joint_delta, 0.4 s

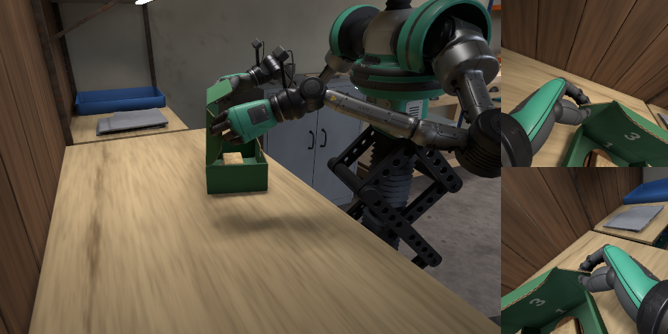R joints 23 31 -29 128 0 -69 110, 552 -98 1025, 59 63 -50, 73 -69 0, 0, tips 15 42 123, 23 53 125, 7 55 126, -9 41 58, -21 40 52. L joints 22 57 -21 121 29 -44 106, 576 198 1025, 50 -71 -50, -82 -57 0, 0, tips 14 -41 124, 23 -53 125, 7 -55 125, -10 -41 58, -21 -40 53. Torso joints 276. Base. Camera 643 912 1241, -18 -90 -40, -98 20 -1

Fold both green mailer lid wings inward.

R514400417496313363570500t503518492i498490496m498488494r499501499l500501499 L484396485570295322615500t504483493i498509496m499512494r500499499l500499499 B500500500
